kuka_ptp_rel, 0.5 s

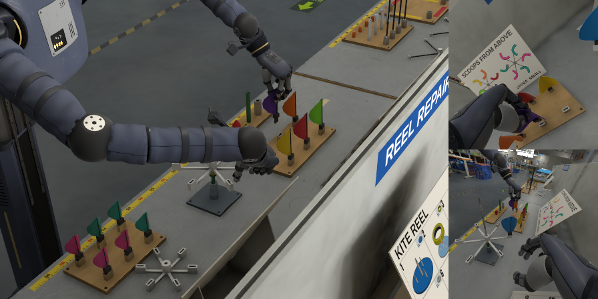R joints 66 20 -78 53 114 -67 -43, 574 -45 209, -40 15 -90, 34 94 0, 33, tips 15 23 124, 24 70 125, 6 70 125, -10 40 66, -21 39 59. L joints 62 71 -91 93 65 -26 20, 536 392 165, 1 0 -100, -97 26 -1, 0, tips 15 -41 124, 24 -51 125, 6 -51 124, -10 -41 58, -21 -40 53. Torso joints 784. Base. Camera 983 -1290 1139, -29 78 -55, 95 31 -5

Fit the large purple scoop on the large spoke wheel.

R: PTP_REL {A1 0.01, A2 -0.08, A3 0.00, A4 -0.15, A5 0.01, A6 -0.04, A7 -0.05}
R: GRIP(33.1)
L: PTP_REL {A1 0.21, A2 0.59, A3 5.31, A4 18.32, A5 -16.79, A6 -14.39, A7 21.19}
L: GRIP(0.2)
L: SET_thumb({thumb_x 0.2, thumb_y -5.5, thumb_z -2.0})
L: SET_index({index_x -1.0, index_y 1.6, index_z -0.3})
L: SET_middle({middle_x 0.3, middle_y 2.8, middle_z -1.0})
L: SET_ring({ring_x -0.9, ring_y -0.9, ring_z -0.9})
L: SET_little({little_x -0.2, little_y -0.3, little_z -1.4})
